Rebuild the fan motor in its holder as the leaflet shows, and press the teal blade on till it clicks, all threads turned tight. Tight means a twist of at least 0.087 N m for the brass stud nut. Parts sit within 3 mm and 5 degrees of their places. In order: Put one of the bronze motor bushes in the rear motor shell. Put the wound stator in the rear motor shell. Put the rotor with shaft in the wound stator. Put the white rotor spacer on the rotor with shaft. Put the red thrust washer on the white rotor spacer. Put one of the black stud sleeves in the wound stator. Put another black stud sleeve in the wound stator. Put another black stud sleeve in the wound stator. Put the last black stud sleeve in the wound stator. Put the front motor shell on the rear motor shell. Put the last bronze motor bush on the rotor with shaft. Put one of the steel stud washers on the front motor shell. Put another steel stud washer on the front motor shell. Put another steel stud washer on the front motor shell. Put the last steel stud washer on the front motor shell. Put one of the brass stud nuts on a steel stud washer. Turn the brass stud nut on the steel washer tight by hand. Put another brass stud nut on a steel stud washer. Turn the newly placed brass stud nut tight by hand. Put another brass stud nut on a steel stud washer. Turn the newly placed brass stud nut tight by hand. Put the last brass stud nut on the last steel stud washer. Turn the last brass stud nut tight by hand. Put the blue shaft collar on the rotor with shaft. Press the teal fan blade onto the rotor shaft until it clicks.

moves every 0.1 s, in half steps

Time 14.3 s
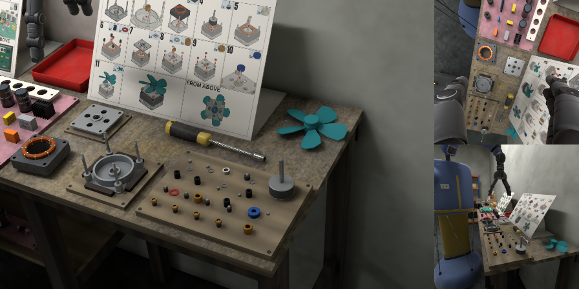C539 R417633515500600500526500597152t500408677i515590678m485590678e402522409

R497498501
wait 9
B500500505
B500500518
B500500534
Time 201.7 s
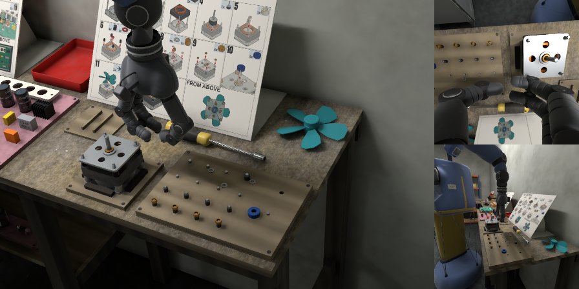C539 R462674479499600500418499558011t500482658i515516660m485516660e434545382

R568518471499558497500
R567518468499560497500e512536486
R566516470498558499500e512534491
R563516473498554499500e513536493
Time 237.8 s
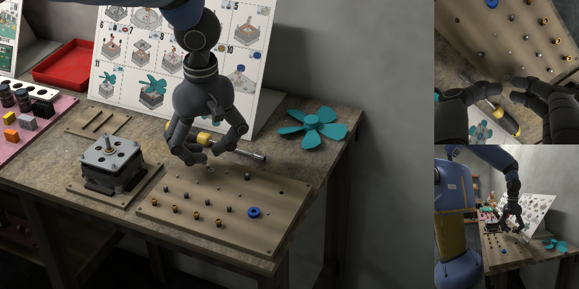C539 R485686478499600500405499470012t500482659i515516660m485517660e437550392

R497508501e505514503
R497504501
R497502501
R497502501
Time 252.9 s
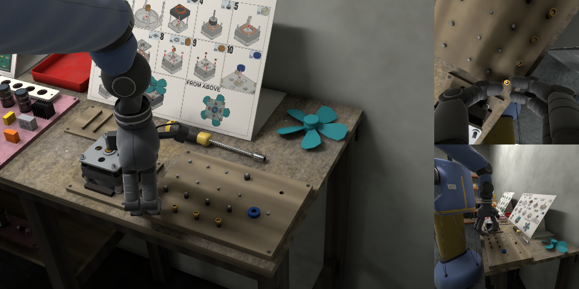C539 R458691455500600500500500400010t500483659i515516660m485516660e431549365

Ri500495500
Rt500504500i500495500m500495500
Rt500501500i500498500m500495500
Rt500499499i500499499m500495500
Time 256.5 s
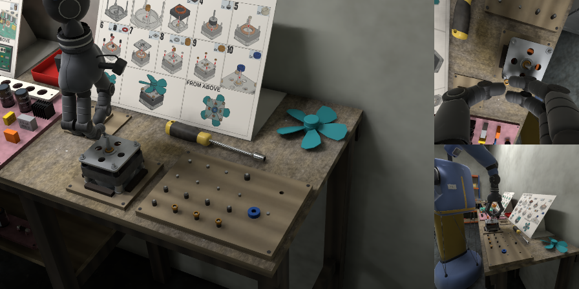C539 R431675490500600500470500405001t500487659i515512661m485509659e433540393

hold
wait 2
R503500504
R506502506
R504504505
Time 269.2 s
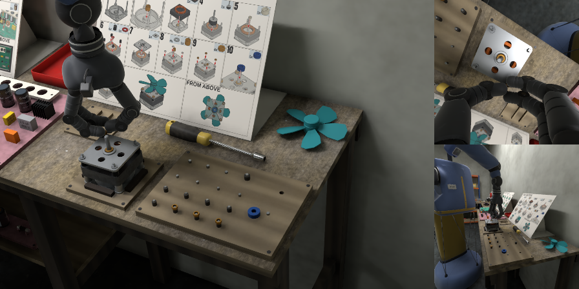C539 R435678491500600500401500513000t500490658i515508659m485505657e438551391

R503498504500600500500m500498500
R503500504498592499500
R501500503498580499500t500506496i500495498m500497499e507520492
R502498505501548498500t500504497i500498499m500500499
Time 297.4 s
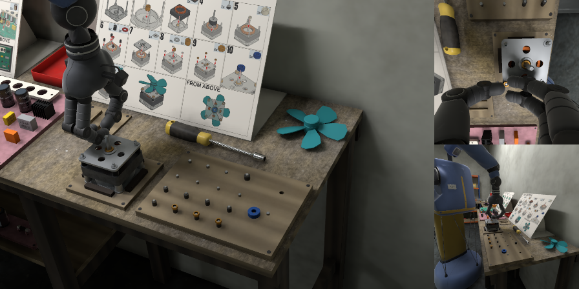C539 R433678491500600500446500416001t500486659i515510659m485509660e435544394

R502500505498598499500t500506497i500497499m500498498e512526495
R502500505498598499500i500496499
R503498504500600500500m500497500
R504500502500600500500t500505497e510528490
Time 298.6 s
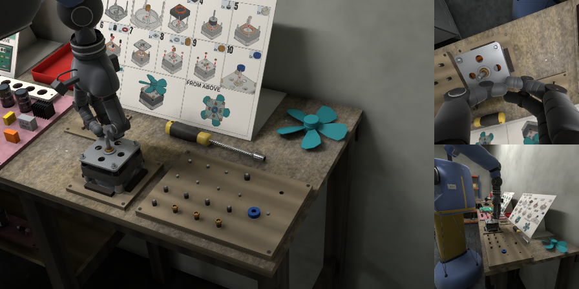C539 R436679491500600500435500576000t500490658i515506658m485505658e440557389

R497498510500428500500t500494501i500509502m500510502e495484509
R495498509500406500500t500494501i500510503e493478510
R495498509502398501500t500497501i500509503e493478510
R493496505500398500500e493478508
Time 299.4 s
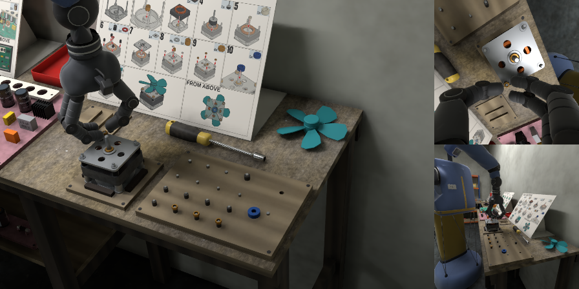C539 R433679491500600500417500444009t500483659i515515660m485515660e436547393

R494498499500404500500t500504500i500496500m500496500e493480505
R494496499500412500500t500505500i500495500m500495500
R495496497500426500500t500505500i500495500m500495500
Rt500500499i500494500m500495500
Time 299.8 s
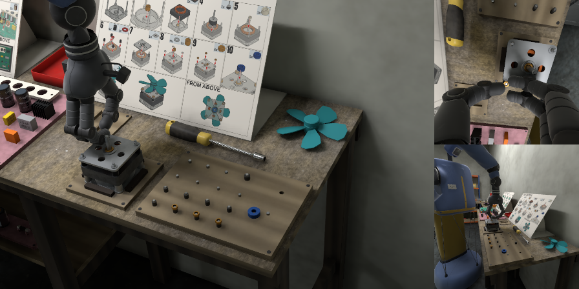C539 R433679491500600500463500407001t500486660i515510660m485510660e434542395

R497498501500504500500t500501498i500499499m500500499
R501498503500550500500t500503497i500499498m500499499e506514494
R502498505500584500500
R503498506500598500500t500505498i500498499m500498499
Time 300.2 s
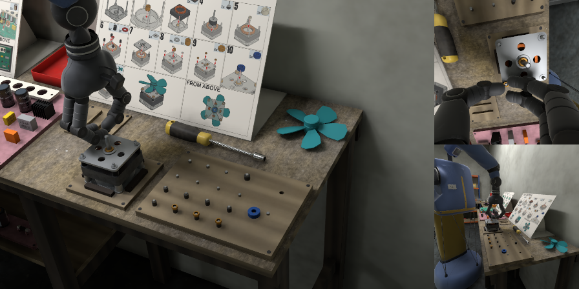C539 R433679491500600500428500430001t500486659i515510660m485509659e435545394

R504498505498600499500t500504498e511526492
R505498503498600499500
R505498503498598499500i500496498
R506498501501598498500t500504498i500495498m500499500e509526487
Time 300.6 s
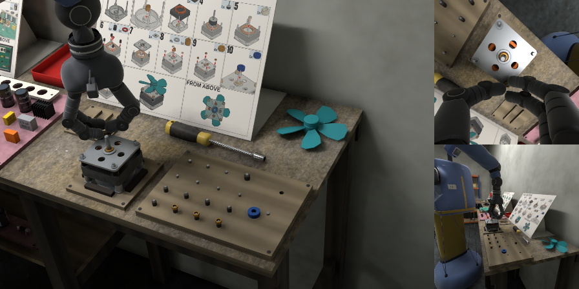C539 R435679492500600500400500497000t500488658i515511660m485508659e438551392

R504496500499600497500
R503496499498600499500t500502499
R502498501500594500500t500502499i500495497m500499500e508526489
R502498501500584500500t500502499i500496498
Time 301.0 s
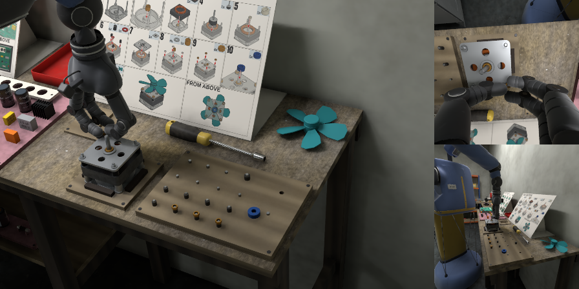C539 R436679491500600500423500564000t500489658i515510661m485507659e439555390

R504498502498562499500t500503499m500499500
R503498504498530499500m500499500
Rt500504498i500495497m500498499
R503498504500500500500i500494497
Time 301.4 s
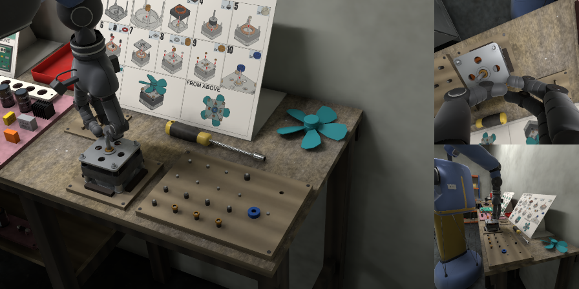C539 R436679491500600500438500579000t500490658i515510661m485505658e440557389

Rt500505497m500498499
R502498505500496500500t500504498m500499500
R501498507500490500500t500500499i500498498m500503501
R500498509500468500500t500496500i500503499m500508501
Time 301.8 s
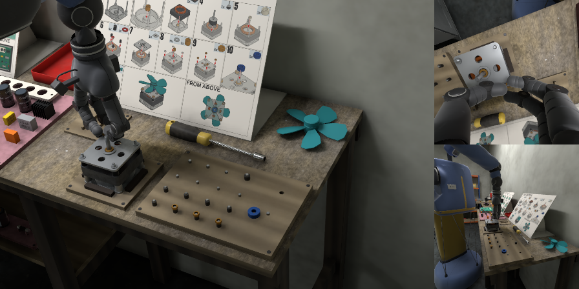C539 R436679491500600500434500575000t500489658i515510660m485506659e440557389

R500498509500434500500t500494501i500505500m500510502e495484509
R497496510500410500500t500494501i500506500e493476510
R493496508500400500500i500505500e493476510
R491496504502400501500t500499500e492478507
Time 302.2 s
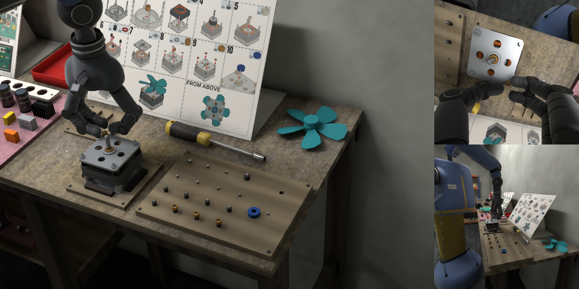C539 R435679492500600500402500519009t500483658i515516660m485515660e439553392

R491496500502400501500i500501500e491476504
R491498500500400500500i500499500e492476502
R491498500500402500500e493480505
R491498500500402500500e491480504
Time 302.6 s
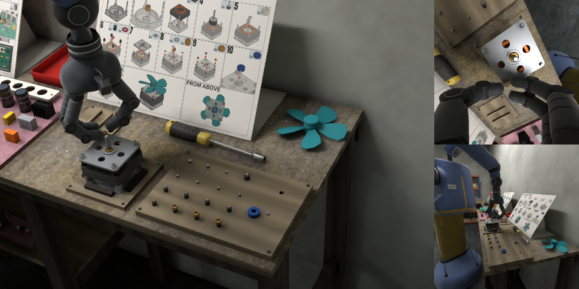C539 R434679492500600500411500455009t500483658i515516660m485515660e436547394

R494498499500402500500t500502500i500498500m500497500e490478501
R495498497500408500500t500505500i500495500m500495500
R495496497502422501500m500495500
R496498498502456501500t500504500i500495500m500495500
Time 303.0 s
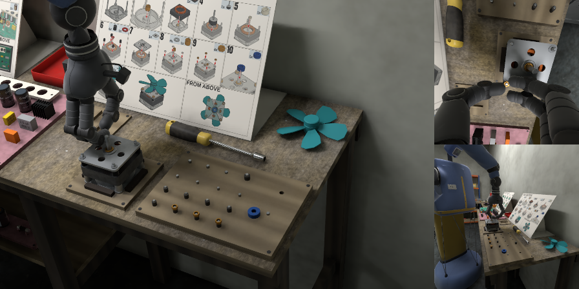C539 R433679491500600500458500409002t500486659i515512660m485511660e434543394

R497498501500496500500t500499500i500495500m500495500
R498498504498540499500t500501499i500499499m500499499e506508501
R500500504498578499500t500504497i500498498m500499498
R501500507500596500500i500497497m500499498e512528495
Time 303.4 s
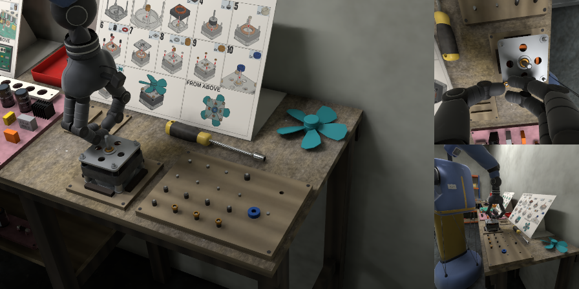C539 R433679491500600500431500427000t500487658i515511660m485508659e435544394

R503498506500600500500t500506497i500496498m500497499
R504498505500600500500i500495498m500497499
R504498505498600499500t500506497e512528491
R503498504498600499500t500506497i500494497m500498499
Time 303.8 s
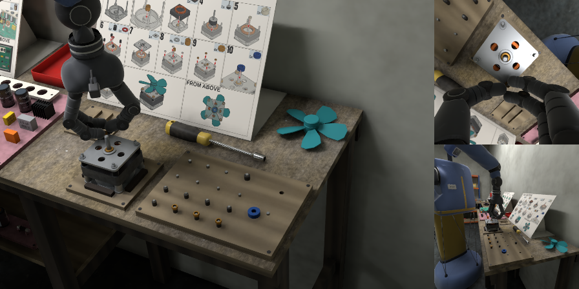C539 R435679492500600500401500484000t500488658i515511660m485505658e438550392

R504498502498600499500t500507496i500493497m500498499e509524491
R504498502501600498500m500498499
R504498502501596498500
R503498504500588500500i500493497e507522492
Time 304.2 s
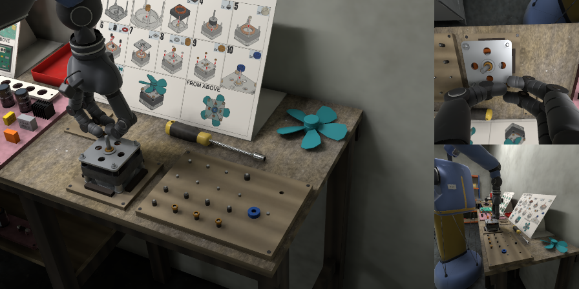C539 R436679491500600500416500555000t500489658i515510660m485504658e439556390

R503498504498568499500t500506497
R502498505498530499500t500502498i500498499m500502501
R501500507500488500500t500497500i500503500m500508502
R500500509500444500500t500495500i500506500m500511502
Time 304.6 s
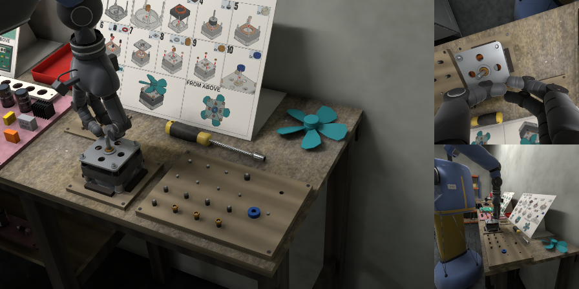C539 R436679491500600500428500569000t500488658i515509659m485508659e440557390

R497498510500412500500t500494501m500509502e495482509
R495496509502400501500t500496501i500507502e493476510
R494496506500400500500e492476507
R492498502500400500500i500502501e492478507
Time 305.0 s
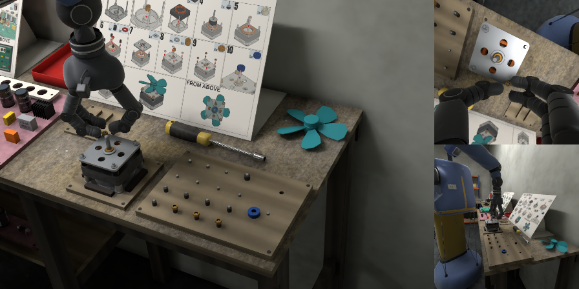C539 R435679492500600500400500504010t500483659i515516660m485515660e438552392

R491498500500400500500i500499500
R491496500502400501500e492478502
R492498498502402501500e491480504
R492498498500402500500t500501500i500499500m500499500e491478504
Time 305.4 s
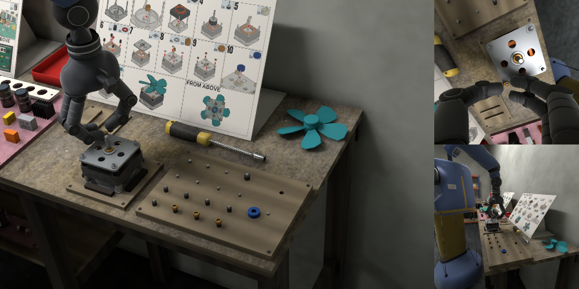C539 R434679492500600500418500442010t500483659i515515660m485515660e436546394

R495498497500408500500t500505500i500495500m500495500e491480504
R496496498500418500500t500505500
R496496500500448500500t500505500i500495500m500495500
R496498500500486500500t500500499i500495500m500495500
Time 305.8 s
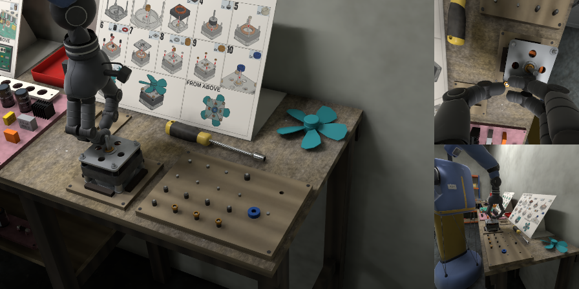C539 R433679491500600500463500407001t500486660i515511661m485510660e434542395

R499498502500532500500t500501498i500499499m500499499
R500498504500572500500t500504496i500497497m500499498e508520493
R503498506500594500500t500507495i500497496m500498497
R503496506498598499500t500507496i500496497m500497498
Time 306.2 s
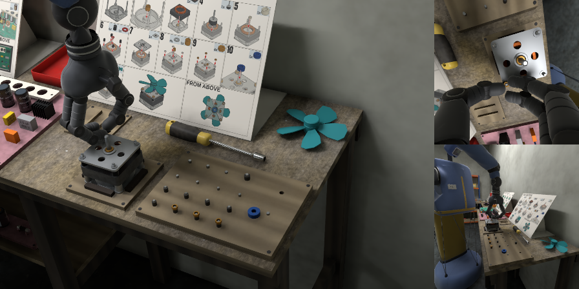C539 R433679492500600500421500439000t500487659i515511660m485507658e436546394

R504496505498600499500i500495497e511526492
R505496503501600498500t500507496i500493497m500497499
R505496503501598498500
R504496500498598499500i500492497e509524491
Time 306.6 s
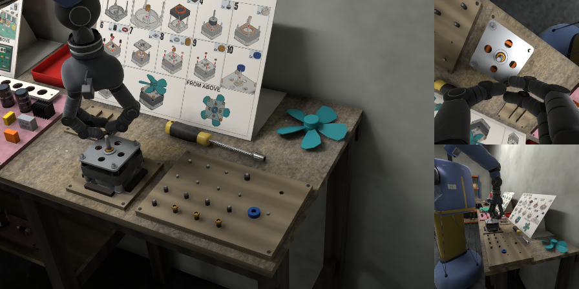C539 R435679492500600501400500499000t500488659i515512660m485504657e438552392

R504496500498600499500t500507496i500491496m500499500
R505496498498598499500e508524489
R505496498500588500500
R503498499501574498500
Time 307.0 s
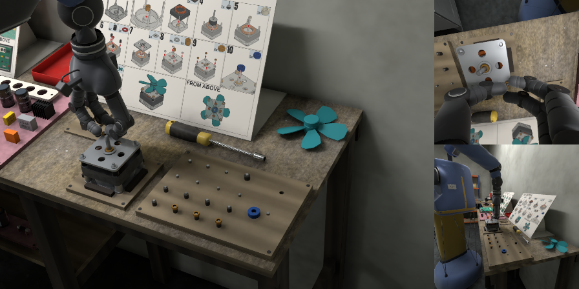C539 R436679491499600500429499570000t500489659i515512661m485504657e440556390

R503498499499544497500e502508496
hold
hold
hold
R499498502500500500500
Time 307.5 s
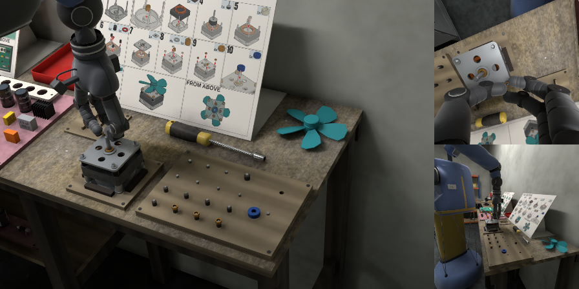C539 R436679491500600500438500579000t500489659i515512661m485504657e440557389

hold
hold
hold
R497498501500500500500
hold
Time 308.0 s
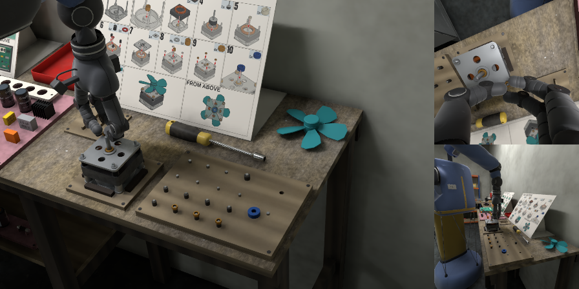C539 R436679491500600500439500579000t500489659i515512661m485504657e440557389

hold
hold
R500498504500492500500t500504497i500493497
R500498504500478500500t500501499i500498499
R499498506501446498500t500499500i500501500m500501500
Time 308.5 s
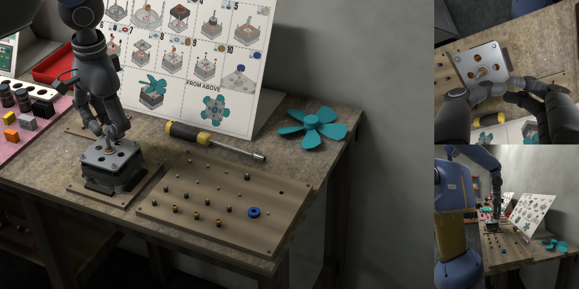C539 R436679491499600500433499574000t500489659i515512661m485504657e440557389

R496498507501418498500t500498500i500503500m500503500e494480511
R494498506500404500500t500496500i500504500m500504500e492474514
R493496505500400500500t500495500i500505500m500505500e492478511
R492496502500400500500i500502500m500507502e492480507
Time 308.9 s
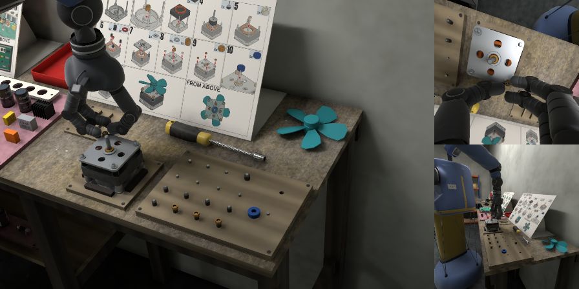C539 R435679492500600500401500517004t500485659i515516661m485507657e438552392

R491498500500400500500i500499499m500506502
R491498500500400500500t500500499m500505502
R492498498500402500500e491476504
R492496498500402500500m500502501e489474508
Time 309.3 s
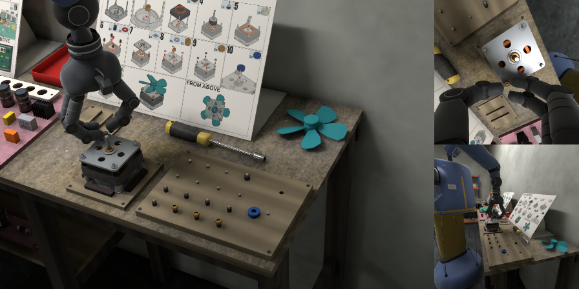C539 R434679492500600500416500445009t500483659i515515660m485514659e436547394

R492496498500406500500t500506500i500495500m500496501e490476501
R495498497502416501500t500505500e491482500
R496498498500440500500t500505500i500495500
R497498501500480500500t500499499i500495500m500495500
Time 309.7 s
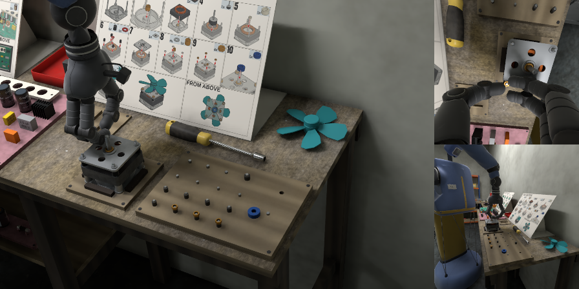C539 R433679491500600500462500407002t500486660i515511660m485510660e434542395

R497498501500522500500t500501498i500499499m500499499
R500498504500564500500t500504497i500497498m500498498
R501500507500590500500t500507496i500496497m500497497e513528493
R503500506500600500500t500508496i500495497
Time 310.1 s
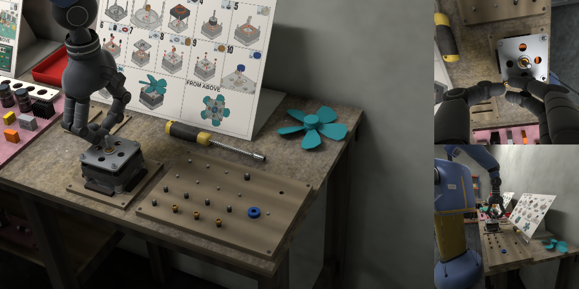C539 R433679491500600500437500423000t500487658i515510660m485508659e436545394

R502498505498600499500m500497499
R503498504498600499500t500507496i500494497e510528494
R503498504500600500500t500507496m500498500
R504498502500600500500i500493497e510528490
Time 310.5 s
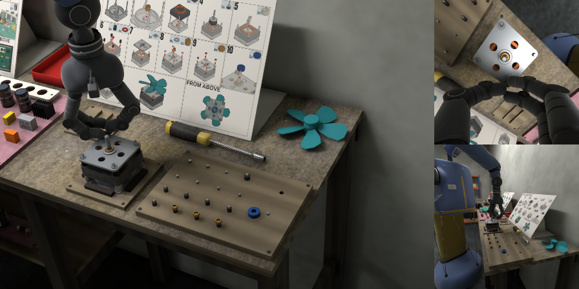C539 R435679492500600500400500495000t500488658i515511660m485505657e438551392

R504498502498600499500
R504498502498600499500
R504498502500592500500e507526490
R503498504501578498500t500507497i500493497m500499500
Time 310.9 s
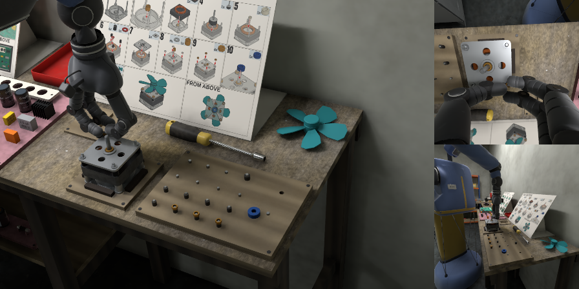C539 R436679491499600500422500562000t500489658i515510660m485504657e439556390

R502498505499544497500t500504497i500496497m500501500
R501498507500506500500t500499499i500501499m500506501
R500498509500462500500t500495500i500505500m500510502
R497498510500428500500t500494501i500507501m500510503e495484509
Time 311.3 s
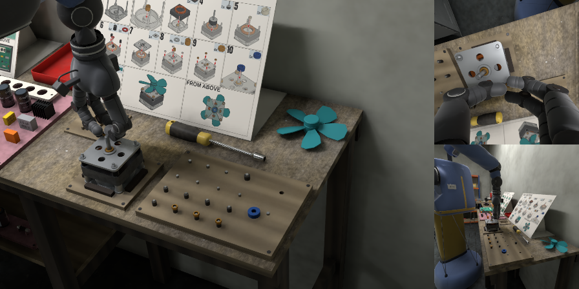C539 R436679491500600500427500568000t500488657i515509659m485509658e440557390

R497496510500412500500i500507501e493476510
R495496509500408500500i500506502m500503501e493478510
R493498505500408500500i500503501e493480508
R491498500500410500500i500500501e494482503
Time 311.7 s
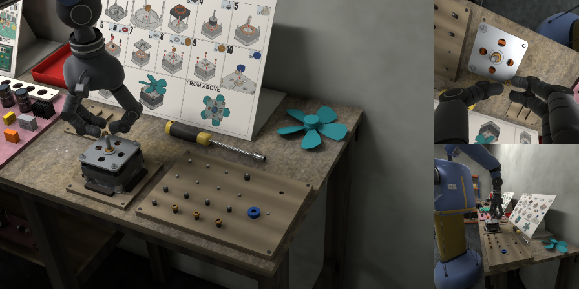C539 R435679492500600500400500508010t500483659i515517661m485515660e438551392

R494498499500438500500i500499500e496490500
R497498501500476500500
hold
hold
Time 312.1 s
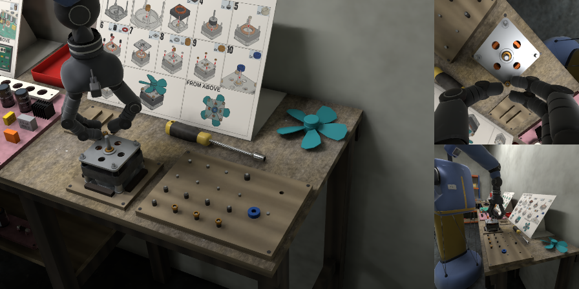C539 R434679492500600500402500480010t500483659i515516661m485515660e437550393

R496498498500474500500
R497496494500446500500
R500496491500436500500e493484492
R502498492500438500500e494484494
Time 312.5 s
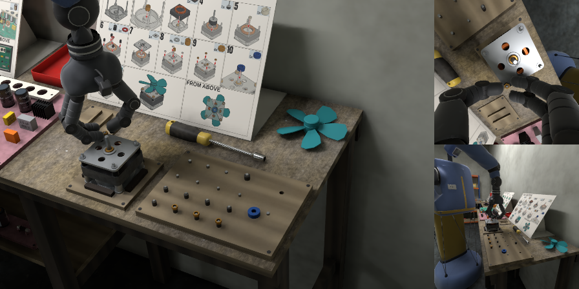C539 R435679491500600500413500451010t500483659i515516661m485515660e436547392

R506498494500438500500e493486496
R507498495500440500500t500504500i500495500m500495500e495490497
R505498498500462500500t500505500i500494500e497494496
Rt500505500m500494500
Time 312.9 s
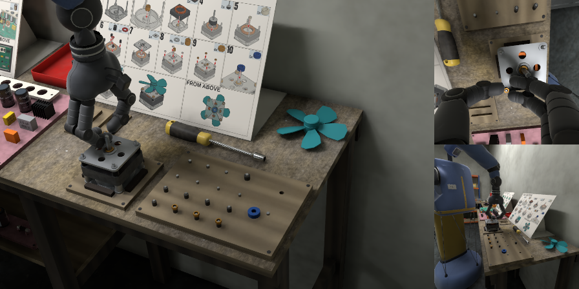C539 R436679489500600500438500422006t500485659i515514661m485513661e435544392

Rt500504500i500494500m500498500
R497498501500504500500t500502498i500497498m500497498
R497498501500522500500t500508494i500493496m500491495
R496498500500540500500t500514489i500490492m500486491
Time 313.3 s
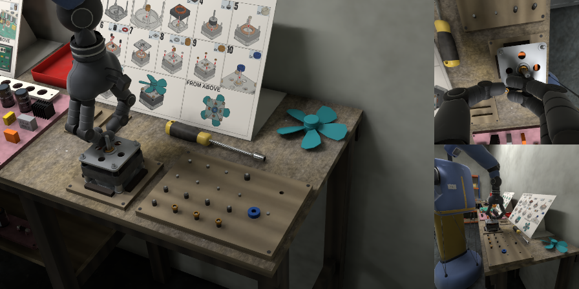C539 R436679489500600500437500422000t500487659i515508660m485512661e435545391

R496498500500550500500t500516488i500489493m500484490
R496498500500552500500t500518488i500491495m500483490
R494498499498550499500i500494498m500482490e505510496
R494498499498546499500
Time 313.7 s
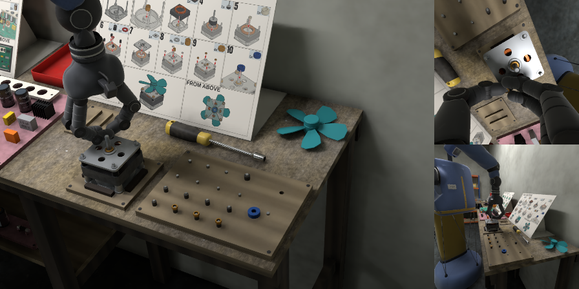C539 R436679489500600500411500454000t500488659i515500655m485513661e436548390

R496498500500530500500t500518488i500494497m500481489
hold
hold
R495498502498524499500i500494496m500479488
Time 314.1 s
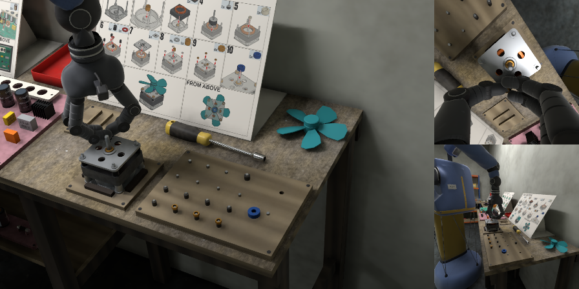C539 R435679489500600500406500467000t500488659i515500656m485513662e437549389

R493498501498546499500
R493500501500556500500e504512493
R493500501500556500500
R493500501500556500500
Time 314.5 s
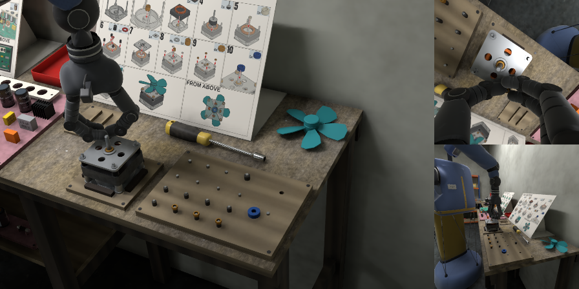C539 R435679488500600500400500505000t500488659i515500656m485513662e437551388

R494500503498556499500
R494500503498556499500
R494500503500558500500
R494500503500558500500e505514496
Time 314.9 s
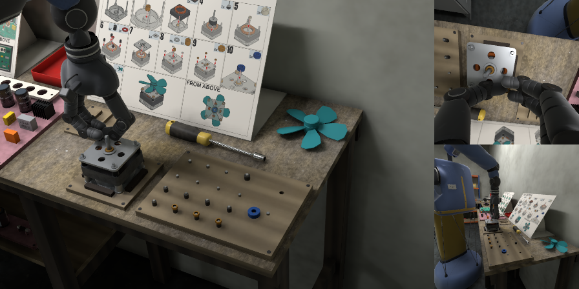C539 R434679489500600500411500546000t500488659i515500656m485513662e439555387

R495500504500552500500
R495500504498532499500
hold
hold
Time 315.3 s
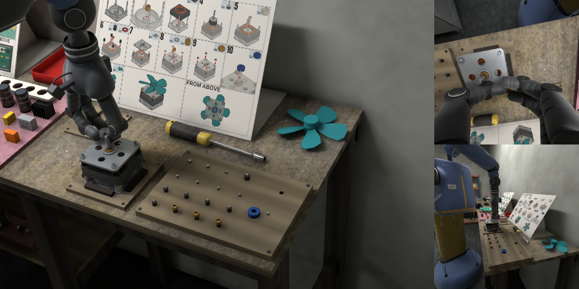C539 R433679489500600500426500567000t500488659i515500656m485513662e439555388

hold
R497498501500500500500
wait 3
Rt500511493i500496498m500487494
Rt500502499i500499500m500497499
Rt500499500i500501500m500501500
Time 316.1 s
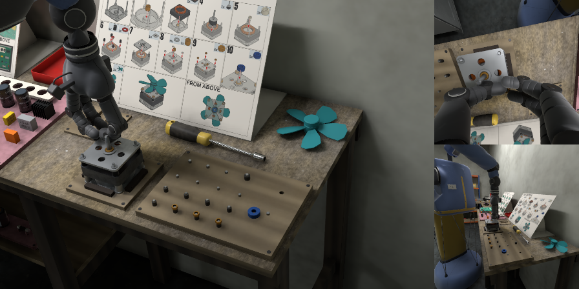C539 R433678489500600500426500567000t500488660i515500657m485512662e439555388

Rt500497500i500503500m500503500
Rt500496500i500504500m500505500
R499498502t500494500i500509501m500506500
Rt500497499i500511502m500502499
